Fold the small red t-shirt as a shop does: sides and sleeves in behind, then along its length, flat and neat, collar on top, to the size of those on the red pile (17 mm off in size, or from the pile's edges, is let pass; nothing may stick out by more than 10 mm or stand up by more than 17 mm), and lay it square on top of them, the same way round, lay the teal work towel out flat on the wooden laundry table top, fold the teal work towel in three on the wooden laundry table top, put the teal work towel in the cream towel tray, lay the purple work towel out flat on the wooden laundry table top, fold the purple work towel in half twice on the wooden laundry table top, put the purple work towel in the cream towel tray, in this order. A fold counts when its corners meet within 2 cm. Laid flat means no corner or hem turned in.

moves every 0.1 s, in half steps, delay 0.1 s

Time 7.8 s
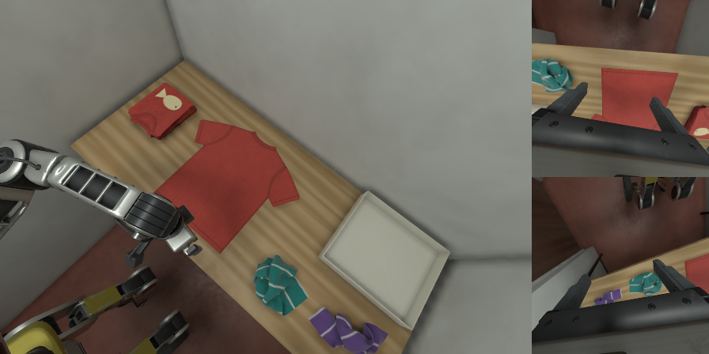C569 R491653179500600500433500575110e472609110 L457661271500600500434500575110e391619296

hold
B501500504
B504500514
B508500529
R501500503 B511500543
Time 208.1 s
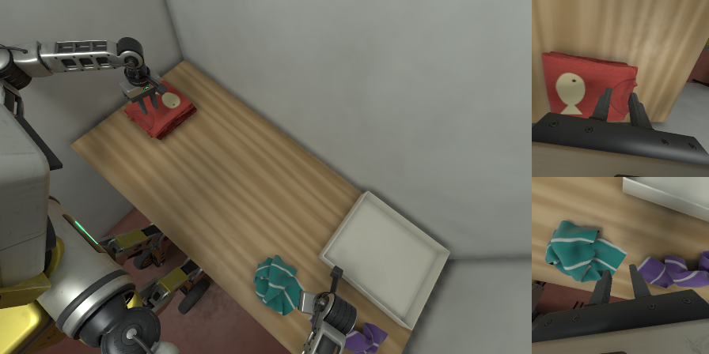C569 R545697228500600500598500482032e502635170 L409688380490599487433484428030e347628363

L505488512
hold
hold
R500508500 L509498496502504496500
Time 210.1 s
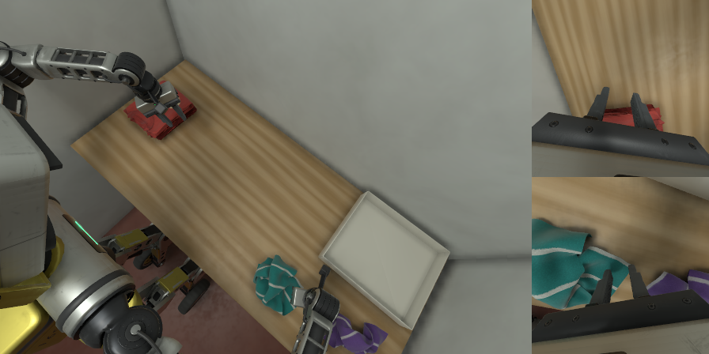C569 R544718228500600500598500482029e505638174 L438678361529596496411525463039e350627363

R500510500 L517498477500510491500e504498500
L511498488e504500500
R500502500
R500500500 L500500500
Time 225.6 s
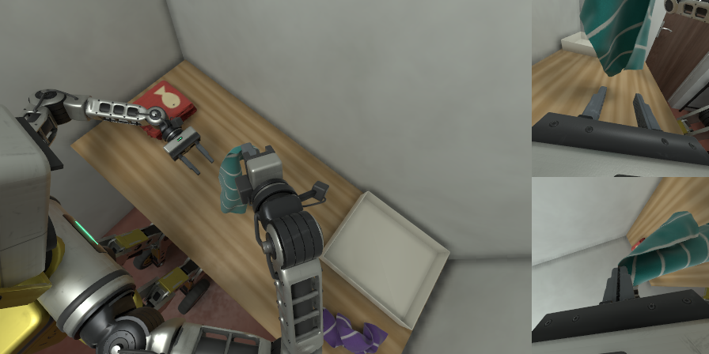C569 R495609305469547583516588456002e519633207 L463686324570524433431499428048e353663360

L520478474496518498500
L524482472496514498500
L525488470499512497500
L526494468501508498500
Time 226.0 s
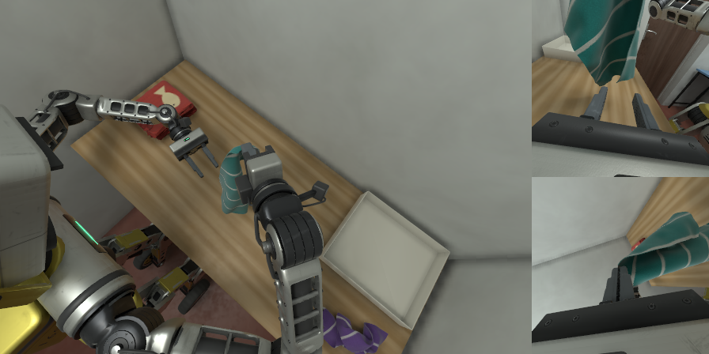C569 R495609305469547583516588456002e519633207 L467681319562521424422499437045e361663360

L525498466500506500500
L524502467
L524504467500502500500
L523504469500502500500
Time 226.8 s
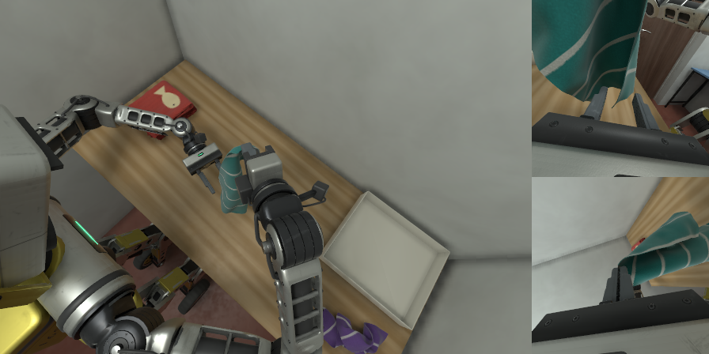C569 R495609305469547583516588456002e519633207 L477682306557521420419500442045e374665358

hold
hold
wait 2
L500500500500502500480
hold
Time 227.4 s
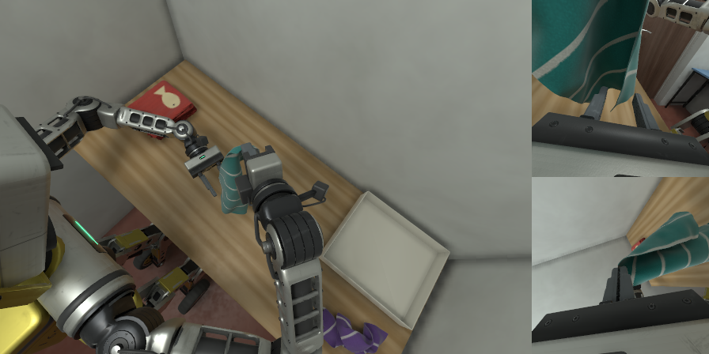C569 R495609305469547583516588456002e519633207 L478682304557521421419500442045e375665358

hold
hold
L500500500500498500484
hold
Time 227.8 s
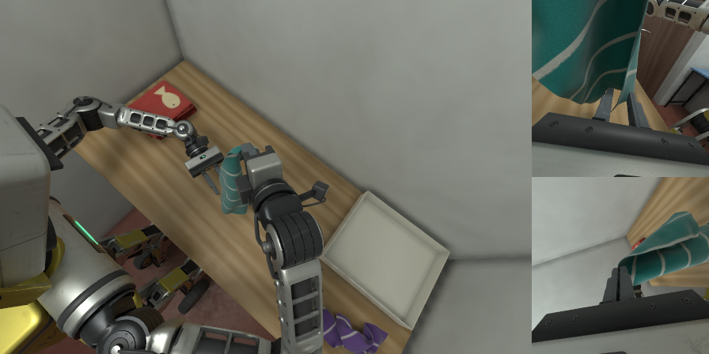C569 R495609305469547583516588456002e519633207 L478682304556521420418500442025e375665358

L498500499500500500500
hold
L500500500500500500495
hold
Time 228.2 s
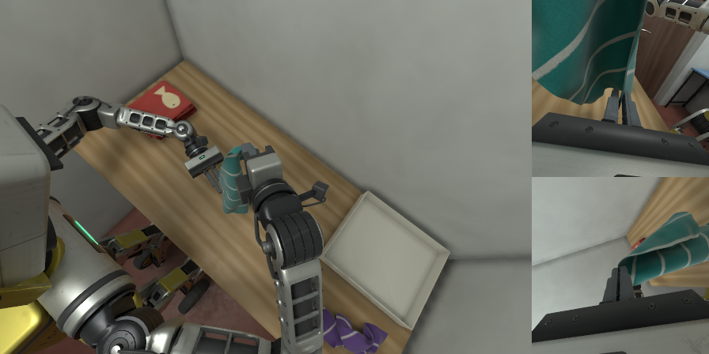C569 R495609305469547583516588456002e519633207 L478682304557521420419500442008e375665358

hold
hold
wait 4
R504500497 L495496504503494504500
R508500493498498499500 L492492507505486507500
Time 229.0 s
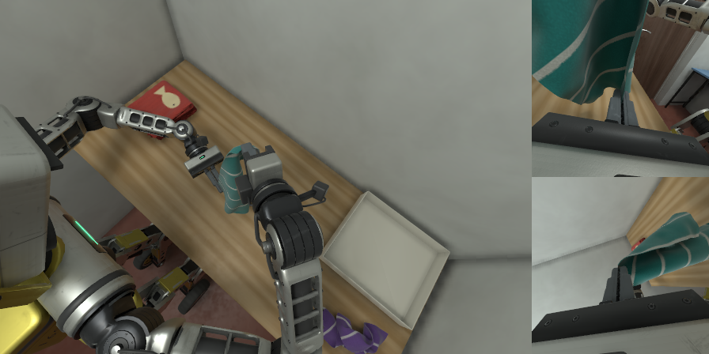C569 R495609305469547583516588456002e519633207 L478682304557521420419500442002e375665358

R509500491499498497500 L490490511508480511500e474452520
R510498494499498497500 L488492510510478512500e475442521
R510500494499496497500 L488490510511478513500e478432520
R510500494499496497500 L487490511511476513500e483426516
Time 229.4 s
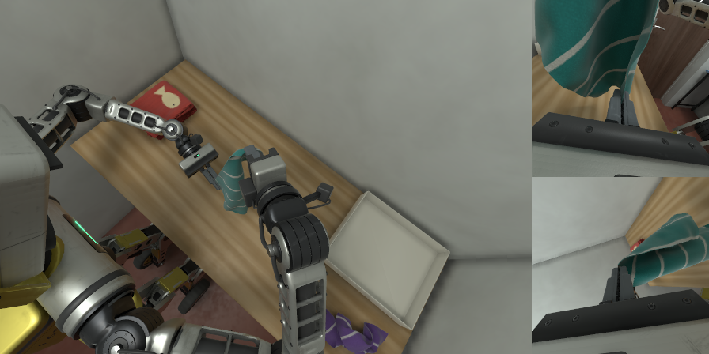C569 R497609303469548582518588456002e519632207 L476680306565529430427498431002e370657361

R510500494499496497500 L486488513511474513500e486404513
R511500497499496497500 L485486510511474513500e497382505
R510500498499496497500 L485486512511474513500e509358491
R510498498500494496500 L485486512510474515500
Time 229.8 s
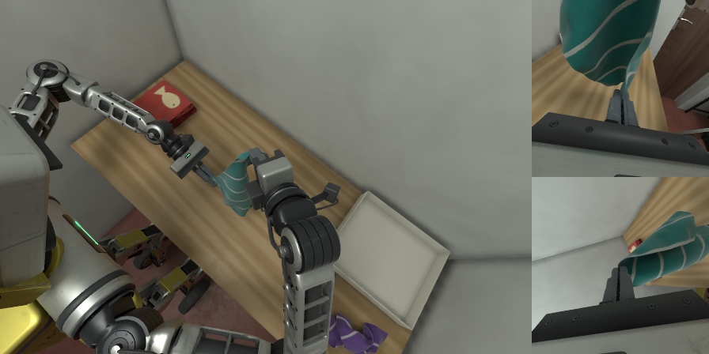C569 R499609302467549581521587456002e519633207 L473678308574541446442498419002e368636364

R510498498498494495500 L483486516512474515500
R509500500497494496500 L482486518511476517500
R507502504497494496500 L480484521510476519500
R508500506499494497500 L480484521510478519500
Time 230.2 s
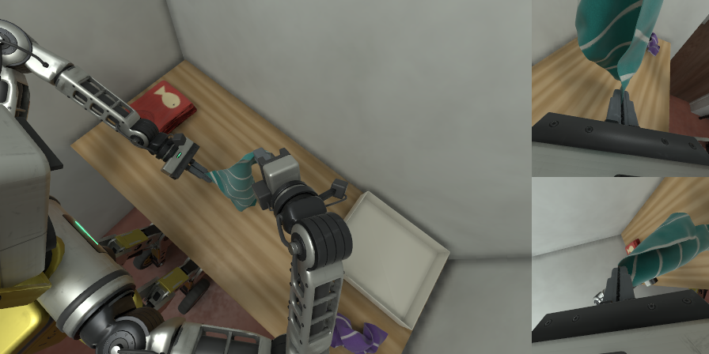C569 R501608302465551579526586456002e519632209 L469674311577553464458499409002e373604355

R508500506498494495500 L479484518508482520500
R506502510498494495500 L478484516506486523500
R505506516498492495500 L473484513504484527500
R507510522498492495500 L469482508503482529500
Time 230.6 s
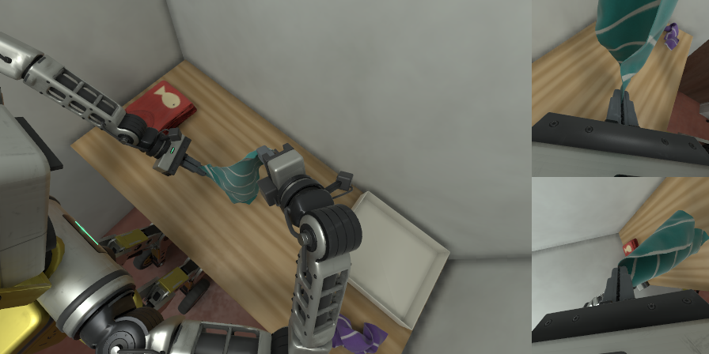C569 R503609304463554576531584456002e520631212 L464671315572566478471499404002e373586341

R507516531498490495500 L465482502503480529500
R505522539496490495500 L462482500503478529500
R504528545496490495500 L458482498503476529500
R502530548497490494500 L455482495501474528500
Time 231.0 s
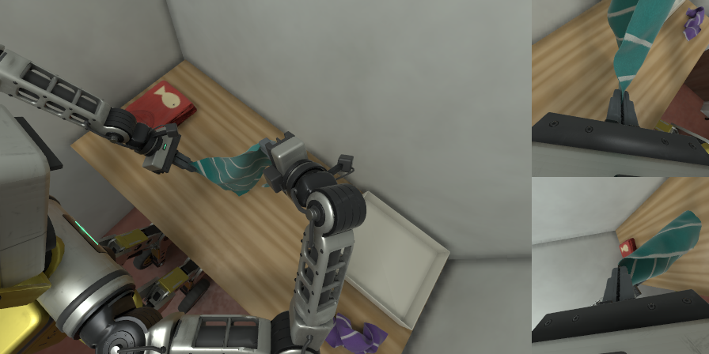C569 R504612310460557572537582456002e520631219 L457667316559580489487497401002e371574326

R499532549498490495500 L455482492502474526500
R496532550498490495500 L453484491503474524500e482478441
R495534549497490496500 L455486492502474522500e479486458
R489532546497490496500 L458488494501472519500e474494489
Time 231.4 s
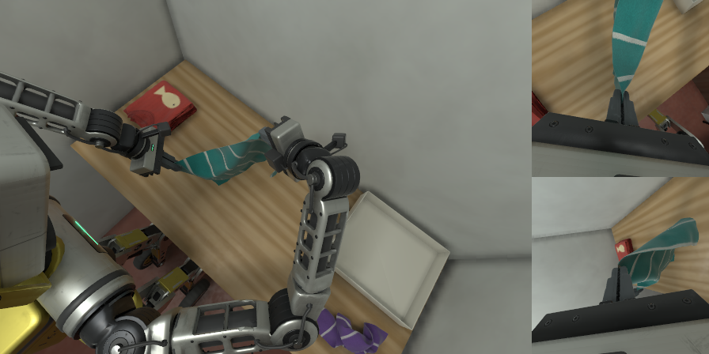C569 R504619321457560567544579458002e519632229 L447663315543590501507498400002e368567311

R486532544497492496500 L462488496499474515500e471502512
R479532543500492496500 L462488498498476512500e472504519
R474532545500490496500 L464490499498476512500e475504518
R470532548499490497500 L465490498497478514500e481504515
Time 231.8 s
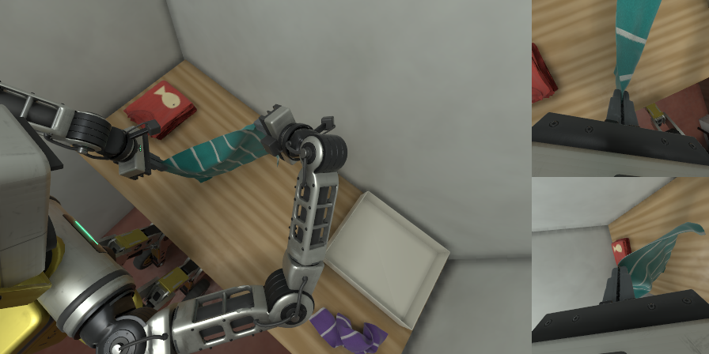C569 R501626331454562563549577460002e518634238 L438660314531595508526500404002e362567310

R465534549501492498500 L466492496494478515500e484504514
R460536551501492498500 L468492497493478514500e484506517
R458534550501492498500 L471494496493480514500e489506521
R458534550501492498500 L470494498493480512500e487508525
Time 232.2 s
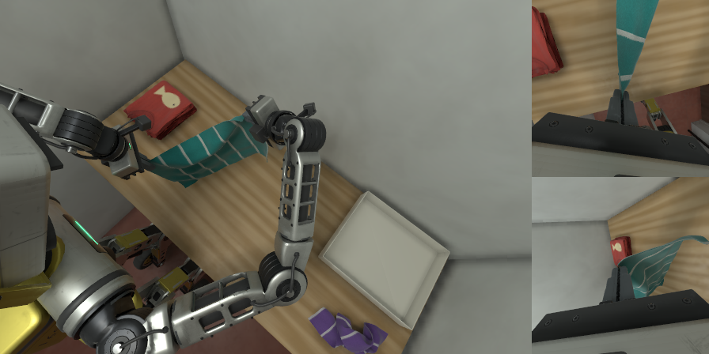C569 R493633341450563560553576463002e515636247 L430658313519598509542500409002e358568314

R458534550501492498500 L471494499493480512500e489510526
R457532547501492498500 L473494499493482512500e489512526
R457530543502494496500 L476496499493482510500e490512528
R459530539499494497500 L478498500495482506500e488512527
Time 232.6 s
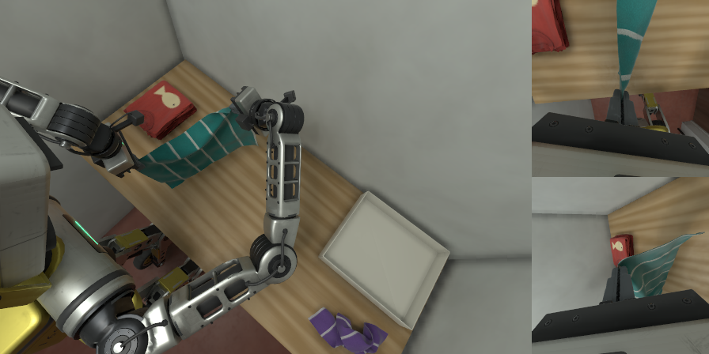C569 R484641352447563557556576467002e510638256 L424657313509599506555500416002e355570319

R461526536499494497500 L478498502496484507500e486510522
R463524532501496498500 L480498503497486505500e487510516
R465524529501496498500 L483500502496486503500e486510513
R465522527502496496500 L483500502496488503500e486508513
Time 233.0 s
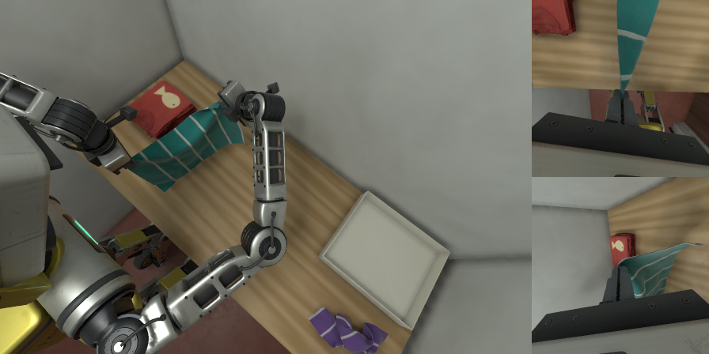C569 R475647360446565554559575469002e505639264 L419656313504600503565500424002e352572324

R467520528 L485500503498488504500e488508514
R469518524499498497500 L486500504498488504500e489510512
R473518522499496497500 L486500504498490504500e489510512
R474516520 L489500503497492501500e488510514
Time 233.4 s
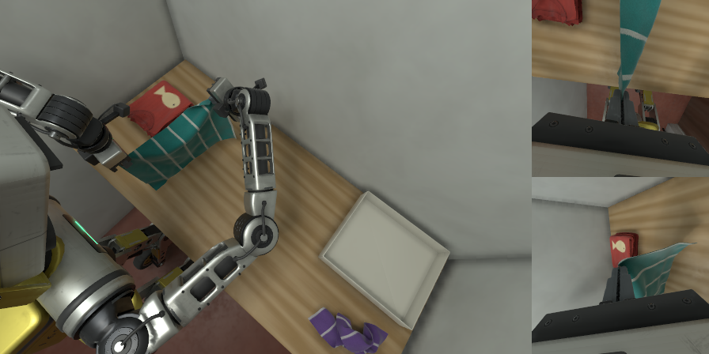C569 R468651366446565553561574471002e501640269 L416656314502600502572500430002e350574327

R474514520499498497500 L489500503499492502500e490510515
R477514517499498497500 L491500504499492502500e491510513
R478512516 L492500503500494500500e491510513
R482512513501498498500 L495500502500494500500e493510512
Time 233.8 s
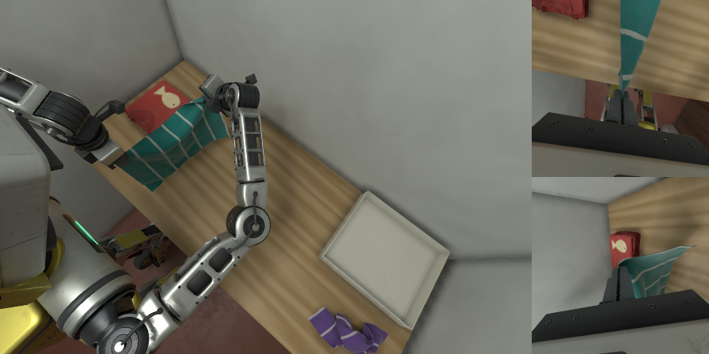C569 R463655370446567552563572472002e497640273 L414656315500600500576500435002e347577330

R489506508 L497500501e496506507
L499500502e498502504
Le499500502
hold
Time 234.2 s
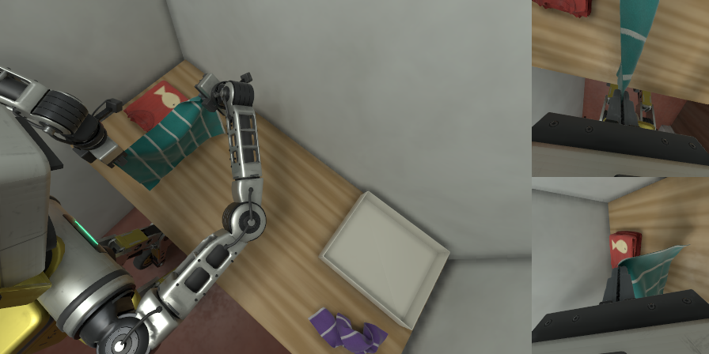C569 R460656372446567551564572473002e495640275 L413656315500600500577500437002e346578332

hold
hold
hold
hold
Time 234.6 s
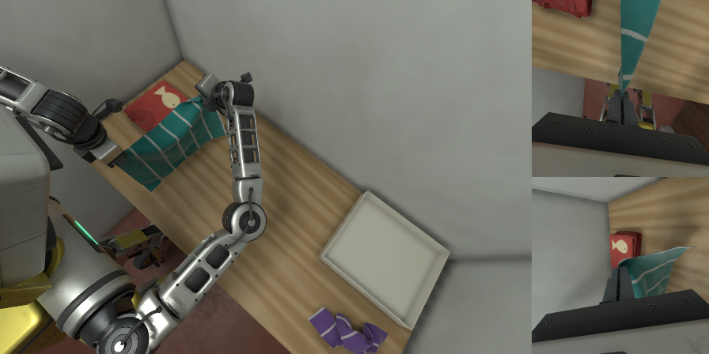C569 R460656372446567551564572473002e495640275 L413656315500600500577500437002e346578332

hold
hold
hold
hold
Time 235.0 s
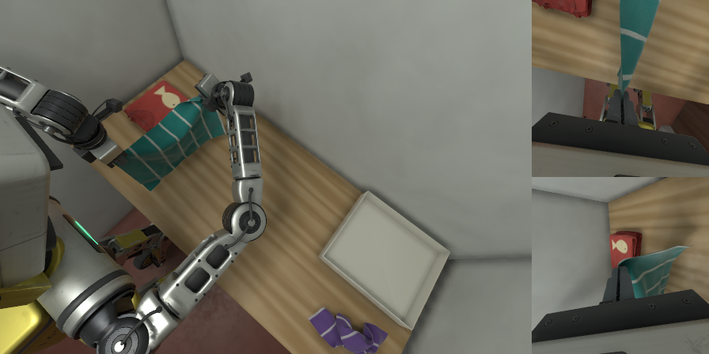C569 R460656372446567551564572473002e495640275 L413656315500600500577500437002e346578332

hold
hold
hold
hold
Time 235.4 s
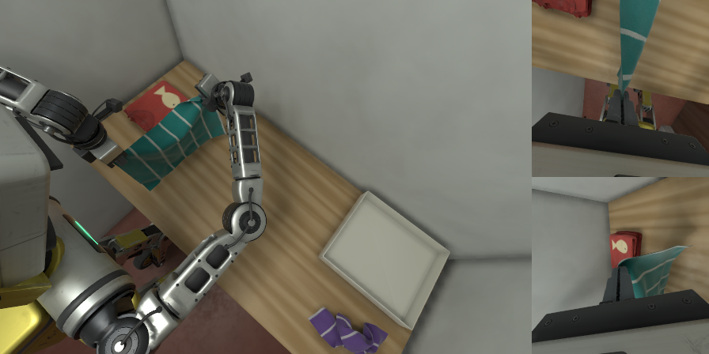C569 R460656372446567551564572473002e495640275 L413656315500600500577500437002e346578332

hold
hold
R493506510502500501500 L490506506e490512515
R486514518 L481512510e481526528
